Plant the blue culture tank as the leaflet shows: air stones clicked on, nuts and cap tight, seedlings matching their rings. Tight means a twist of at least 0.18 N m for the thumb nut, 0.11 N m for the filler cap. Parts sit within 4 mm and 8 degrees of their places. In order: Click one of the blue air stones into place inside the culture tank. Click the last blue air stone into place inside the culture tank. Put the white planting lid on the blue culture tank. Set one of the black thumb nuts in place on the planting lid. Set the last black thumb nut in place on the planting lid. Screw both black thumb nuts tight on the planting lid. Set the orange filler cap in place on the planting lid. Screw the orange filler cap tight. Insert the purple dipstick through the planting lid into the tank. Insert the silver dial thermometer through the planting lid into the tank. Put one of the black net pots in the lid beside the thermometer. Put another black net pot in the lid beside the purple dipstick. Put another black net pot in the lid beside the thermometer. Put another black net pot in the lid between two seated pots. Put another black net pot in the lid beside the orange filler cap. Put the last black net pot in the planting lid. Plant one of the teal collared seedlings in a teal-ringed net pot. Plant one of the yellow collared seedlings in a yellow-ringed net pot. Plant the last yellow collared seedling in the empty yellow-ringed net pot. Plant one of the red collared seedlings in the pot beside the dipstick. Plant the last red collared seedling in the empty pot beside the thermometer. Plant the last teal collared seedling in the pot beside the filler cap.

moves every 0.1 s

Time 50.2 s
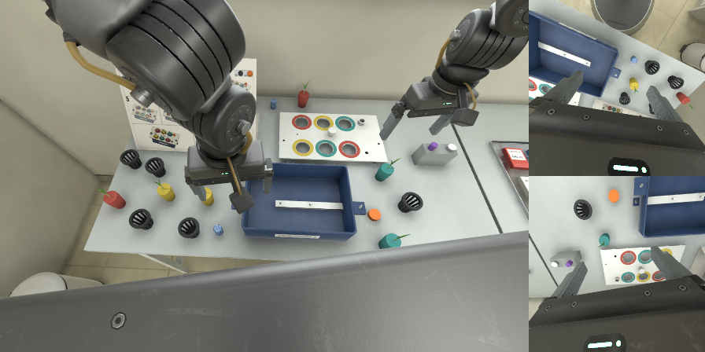C560 R576609337500600500401500489110e617507304 L479606299500600500401500489110e427506316

hold
B504500497
B515500488
B530499476
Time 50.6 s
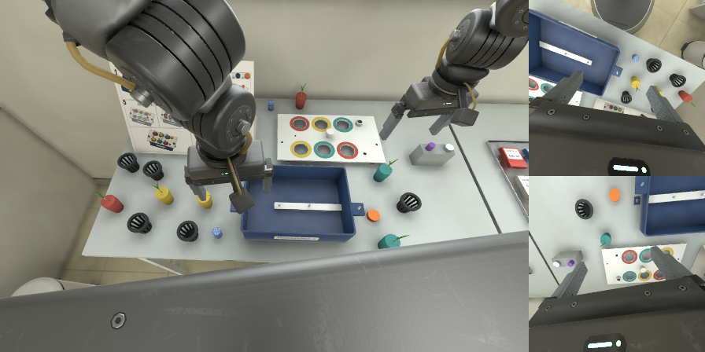C560 R576608338500600501401500489110e617507306 L479605300500600501401500489110e427507316

R501502504 B544499465
B553498460
B558498456
B558498455
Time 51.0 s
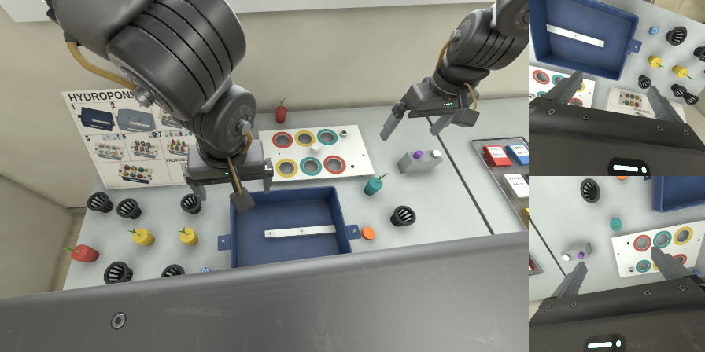C560 R576609337500600500401500489110e617507302 L479606299500600500401500489110e426506310

B554498458
B543498465
B532499475
B517499488
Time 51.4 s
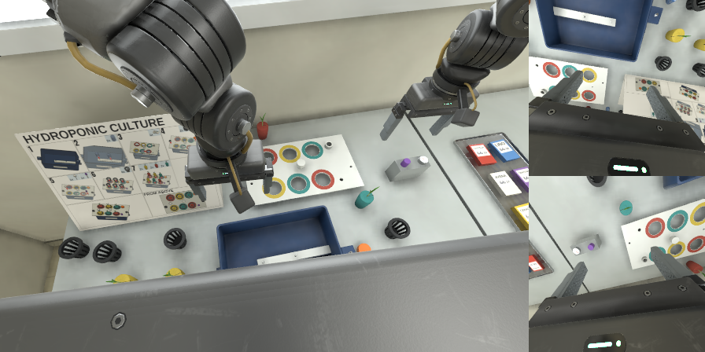C560 R576609337500600500401500489110e617507302 L479606299500600499401500489110e426506313

R498498497
hold
hold
hold
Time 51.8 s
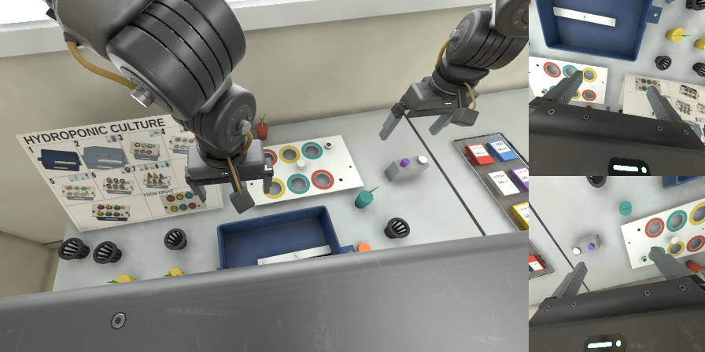C560 R576609338500600501401500489110e618507306 L479606300500600500401500489110e428507317

hold
hold
hold
hold
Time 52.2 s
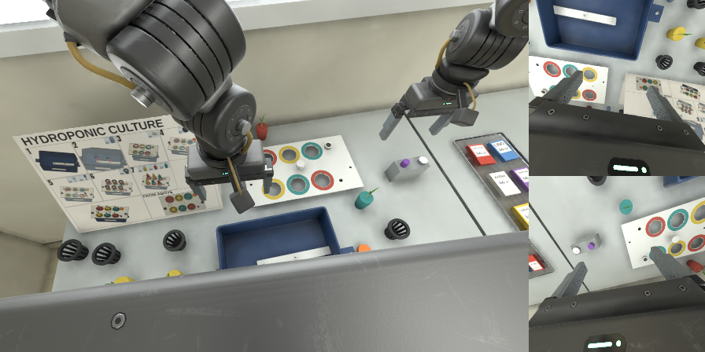C560 R576609337500600500401500489110e617507304 L479606299500600500401500489110e427506315

hold
hold
B500500500
hold
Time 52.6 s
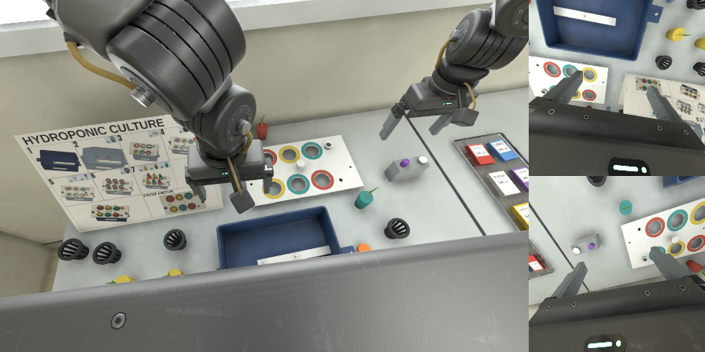C560 R576609337500600500401500489110e617507304 L479606299500600500401500489110e427506316

R502500499500501500500
R504498497499502501500
R508497495499503501500
R511497494498505502500e509499489
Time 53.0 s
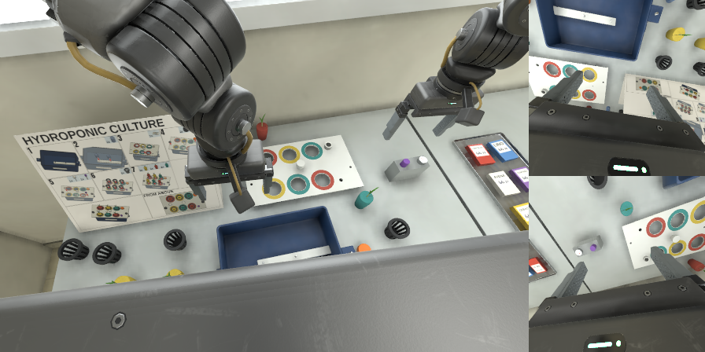C560 R578608336499600499400499492110e619508303 L479606299500600500401500489110e427507316

R514498491498506503500e511498485
R516498490497507504500e514499482
R516498487496508505500e518502479
R517498484496510506500e519504477
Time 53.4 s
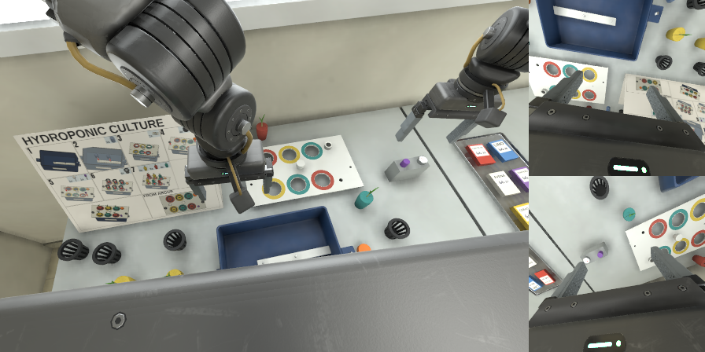C560 R584608332493600495400493503110e625507296 L479606299500600500401500489110e427507316

R516499481495511507500e521506474
R515500479494511509500e523509471
R512502478494511511500e523513470
R508503477493511513500e524517469
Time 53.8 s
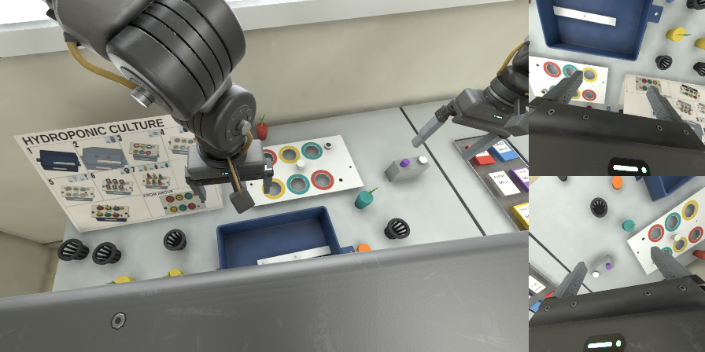C560 R590608324478597490404480519110e634511284 L479606299500600500401500489110e427507316

R503505475493511514500e523523470
R498506474492510517500e523527469
R492506474491509519500e522531470
R485507475491508521500e520536473
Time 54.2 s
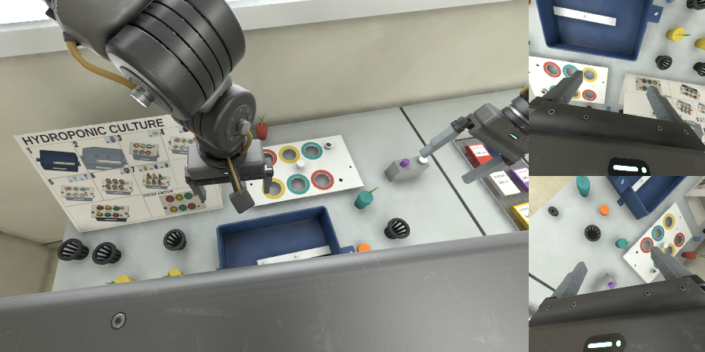C560 R588610314454588485414461534110e643521272 L479606299500600500401500489110e427506316

R477507476491506523500e518543477
R470505477491504525500e514546481
R465503479490501527500e511549488
R460501482490499528500e508555494
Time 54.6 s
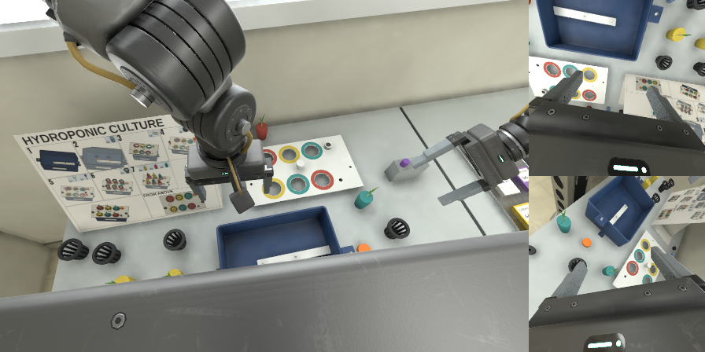C560 R576612305427565478433440544110e649538264 L479606299500600500401500489110e427507316

R456499487491498528500e504559500
R453500497493497527500e497562510
R450503510496497525500e490566520
R444507524499497522500e481569532
